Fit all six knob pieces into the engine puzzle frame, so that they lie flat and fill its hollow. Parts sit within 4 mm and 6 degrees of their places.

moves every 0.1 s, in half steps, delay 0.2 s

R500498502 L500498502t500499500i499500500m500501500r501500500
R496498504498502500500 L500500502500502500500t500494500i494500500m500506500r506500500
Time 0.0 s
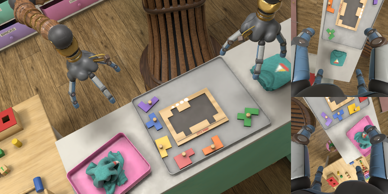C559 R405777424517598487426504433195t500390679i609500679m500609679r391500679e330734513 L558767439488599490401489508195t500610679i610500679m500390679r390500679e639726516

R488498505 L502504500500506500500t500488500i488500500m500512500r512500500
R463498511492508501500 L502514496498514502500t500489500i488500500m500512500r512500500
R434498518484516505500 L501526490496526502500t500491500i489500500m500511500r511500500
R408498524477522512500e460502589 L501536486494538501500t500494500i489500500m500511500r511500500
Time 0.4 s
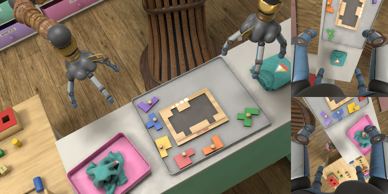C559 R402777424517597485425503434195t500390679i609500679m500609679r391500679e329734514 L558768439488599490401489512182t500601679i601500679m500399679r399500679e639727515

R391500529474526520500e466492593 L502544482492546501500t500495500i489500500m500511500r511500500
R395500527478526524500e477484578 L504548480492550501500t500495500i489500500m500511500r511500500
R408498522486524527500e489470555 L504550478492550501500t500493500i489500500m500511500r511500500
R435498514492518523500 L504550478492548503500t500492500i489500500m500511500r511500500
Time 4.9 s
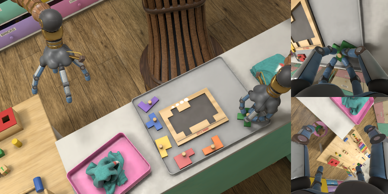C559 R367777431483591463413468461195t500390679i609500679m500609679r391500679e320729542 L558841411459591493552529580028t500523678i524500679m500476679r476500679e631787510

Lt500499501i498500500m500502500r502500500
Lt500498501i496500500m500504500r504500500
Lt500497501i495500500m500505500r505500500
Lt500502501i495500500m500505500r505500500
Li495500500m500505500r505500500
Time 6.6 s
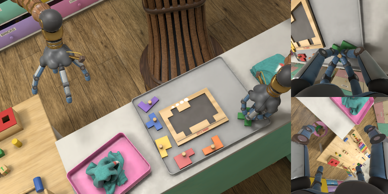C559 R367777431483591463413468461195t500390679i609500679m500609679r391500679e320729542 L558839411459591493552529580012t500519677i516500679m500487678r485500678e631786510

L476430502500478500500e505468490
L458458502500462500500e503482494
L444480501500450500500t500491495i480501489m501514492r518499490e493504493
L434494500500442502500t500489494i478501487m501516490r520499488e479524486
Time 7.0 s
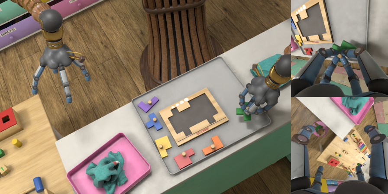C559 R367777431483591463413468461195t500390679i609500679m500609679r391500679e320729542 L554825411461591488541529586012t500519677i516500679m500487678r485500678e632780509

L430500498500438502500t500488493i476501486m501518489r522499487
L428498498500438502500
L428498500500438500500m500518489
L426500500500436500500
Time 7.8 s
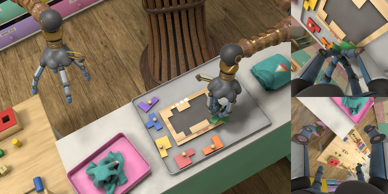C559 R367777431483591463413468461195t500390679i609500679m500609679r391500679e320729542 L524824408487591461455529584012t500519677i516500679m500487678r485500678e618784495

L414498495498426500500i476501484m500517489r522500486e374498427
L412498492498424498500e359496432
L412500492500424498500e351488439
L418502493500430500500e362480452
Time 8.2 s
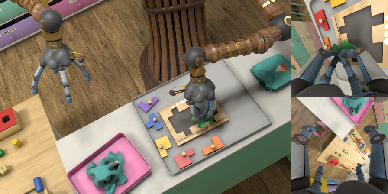C559 R367777431483591463413468461195t500390679i609500679m500609679r391500679e320729542 L505824406509591460417529548012t500519677i516500679m500487678r485500678e595783480

L428508496498438500500e374486467
L450510498498454500500m501516490e405496482
L474508500498476500500
L492502499498490500500
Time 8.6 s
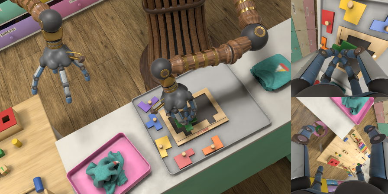C559 R367777431483591463413468461195t500390679i609500679m500609679r391500679e320729542 L489825404527591469404529501012t500519677i516500678m500488678r485500678e566780469

L500500502t500490495i479502487m500513493r519500489
Lt500493496i482502489m500509495r516500491
hold
Li481502489
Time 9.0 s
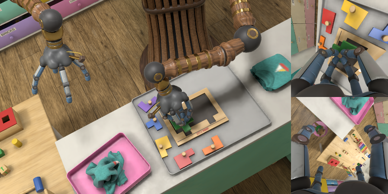C559 R367777431483591463414468461195t500390679i609500679m500609679r391500679e320729542 L487826404530591471405529493012t500519677i516500679m500487678r485500678e559780468

L504502502
L505510506500502502500
L505518506
L503526506500502502500
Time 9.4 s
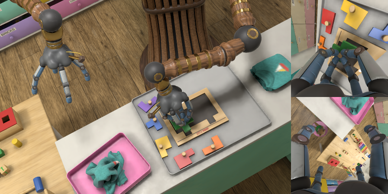C559 R367777431483591463413468461195t500390679i609500679m500609679r391500679e320729542 L487827404530591471405529494012t500519677i516500679m500487678r485500679e559781468

L502530504500502502500
L502532502
L504528502e500510504
L502522502
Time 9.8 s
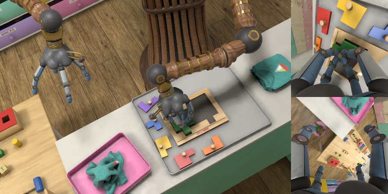C559 R367777431483591463413468461195t500390679i609500679m500609679r391500679e320729542 L487833405528591471404528495012t500519677i516500679m500487678r485500679e560785469

L502514502t500491496i479501488r518499490
L502510500t500492496i480502489r516499491
L502508498m500509495r517500490
L500506500i480502488
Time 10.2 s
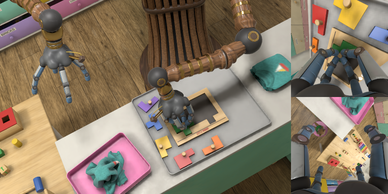C559 R367777431483591463413468461195t500390679i609500679m500609679r391500679e320729542 L487838405528591471404528495012t500519677i516500679m500487678r485500679e561787470

L500502502
L502500502
hold
hold
Lt500495497i486501492m501506497r512500493
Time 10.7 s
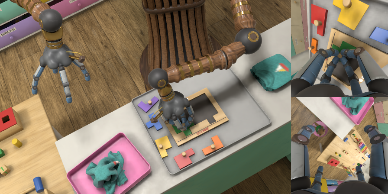C559 R367777431483591463413468461195t500390679i609500679m500609679r391500679e320729542 L487839404528591470404528495012t500519677i516500679m499487678r485500679e561788471

Lt500498499i496500498m500502499r504500498
Lt500501500i501500500m500499500r499500500
Lt500502500i501500500m500499500r499500500
Lt500502500i501501500m500498500r498500500
Lt500503500i502501499m500498499r498500499
Lt500506501i507501500m500493500r493500500
Lt500508501i507500499m500491500r490500500
Lt500509503i505500500r493500501
Lt500509503r494501501
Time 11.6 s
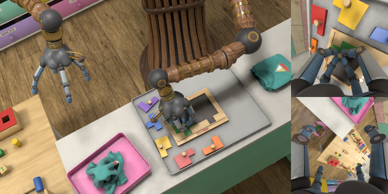C559 R367777431483591463413468461195t500390679i609500679m500609679r391500679e320729542 L487839404528591471404528495018t500521677i520500679m500483678r482500678e561788471

L500500502t500504503r498501501
L498492502t500502502i497500499m500503499r503500499
L498482502t500497499i490500495m500510495r511500495
L498462500t500490495i484500492m500516492r517500491
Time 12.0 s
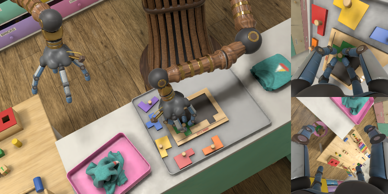C559 R367777431483591463413468461195t500390679i609500679m500609679r391500679e320729542 L487839404528591470404528495030t500525677i524500679m500476678r474500679e561788471

L498450498500506500500r514500493e499470490
L493458493500524500500t500503502i509500504m500491504r492500504e507470491
L487474487500540500500t500507505e514478495
L478488480500556500500e520482498
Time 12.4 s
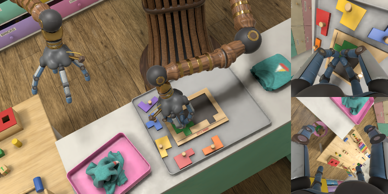C559 R367777431483591463413468461195t500390679i609500679m500609679r391500679e320729542 L486832404527591470404528497010t500518674i512500672m500488672r488501672e560784469

L472496476498568500500e528486500
L472498472498574500500e530486501
L470498471500576500500e530488503
L470498471500576502500e526490502
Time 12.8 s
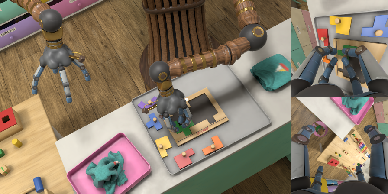C559 R367777431483591463413468461195t500390679i609500679m500609679r391500679e320729542 L481829399514591461411529536029t500525679i524500678m500476678r476500678e565780469

L471498469500576502500e522494504
L473498470500574502500e514498503
L473498470500572504500e504498500
L475498470498570504500e498486496
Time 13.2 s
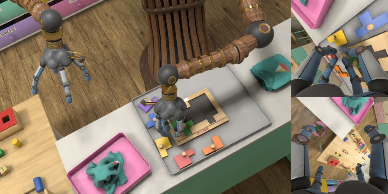C559 R367777431483591463413468461195t500390679i609500679m500609679r391500679e320729542 L473829392492591460446530579030t500525679i525500678m500475678r476500678e571776469

L475498470498566504500e485484493
L474504472500562502500e467490491
L476510474500558502500
L484510481498542502500
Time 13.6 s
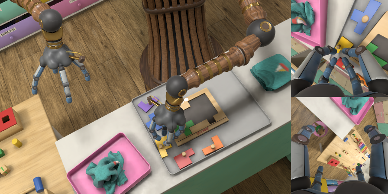C559 R367777431483591463413468461195t500390679i609500679m500609679r391500679e320729542 L466829385472591470493530595030t500525679i525500678m500475678r476500678e570773468

L493510491498522502500
L498504498498508502500
hold
L502498502500500500500
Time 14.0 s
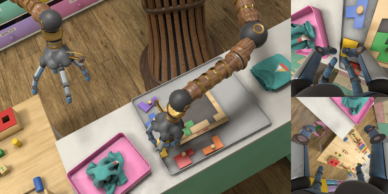C559 R367777431483591463413468461195t500390679i609500679m500609679r391500679e320729542 L461832381463591480524530592030t500525679i525500678m500475678r476500678e563774467

hold
hold
L502502502
L502510504
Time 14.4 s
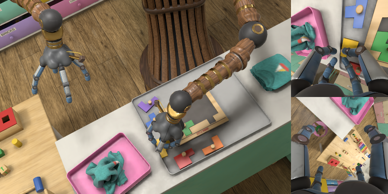C559 R367777431483591463413468461195t500390679i609500679m500609679r391500679e320729542 L461832381463591481525530592030t500525679i525500678m500475678r476500678e563774467

L501524506
L501534506
L502534504
L502524502
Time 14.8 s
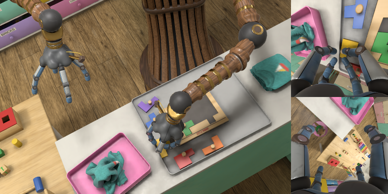C559 R367777431483591463413468461195t500390679i609500679m500609679r391500679e320729542 L461835381463591481525530592030t500525679i525500678m500475678r476500678e563776467

L502510502
hold
L502502502
hold
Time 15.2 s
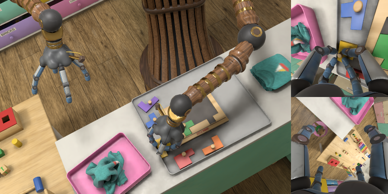C559 R367777431483591463413468461195t500390679i609500679m500609679r391500679e320729542 L461840381463591481525530592029t500524678i525500678m500475678r476500678e563779468

Lt500500501
Lt500496501i496500501m500504501r504500501
hold
Lt500496500i495500500m500504500r505500500
Lt500497500i494500500m500506500r506500500
Lt500501500i494500500m500506500r506500500
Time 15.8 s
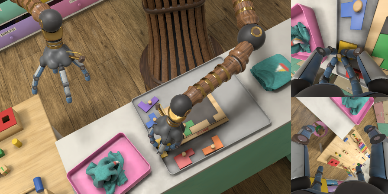C559 R367777431483591463413468461195t500390679i609500679m500609679r391500679e320729542 L461841381463591481525530592022t500520679i522500679m500478679r479500679e562779468

Lt500501500i494500500r506500500
Li496500499m500506499r502500499
Lm500502499r503500498
Lt500494497i488500493m500510494r511500494
Lt500488494i480500488m500517489r520500489
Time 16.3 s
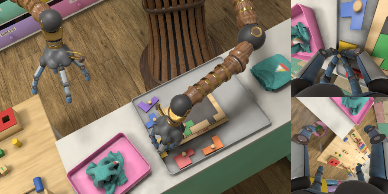C559 R367777431483591463413468461195t500390679i609500679m500609679r391500679e320729542 L461841381463591481525530592015t500519679i517500680m500484680r483500680e563779468

Lt500485492i476500485m501522486r525500485
hold
L502488504r523500486e496492498
L502474502e496484496
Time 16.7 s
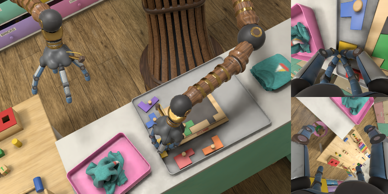C559 R367777431483591463413468461195t500390679i609500679m500609679r391500679e320729542 L461841381463591481525530592012t500517678i516500679m500486678r485500679e562779468

L502448502e499472494
L506420505500496500500e505462492
L515424515500482500500e520466496
L527448530500466500500
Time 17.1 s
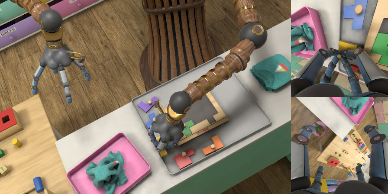C559 R367777431483591463413468461195t500390679i609500679m500609679r391500679e320729542 L461833382463591480524530592012t500517678i516500679m500486678r485500679e564776467

L538474543500452500500e547510512
L544490548500442500500
L546500552502436500500
L548500554502434500500
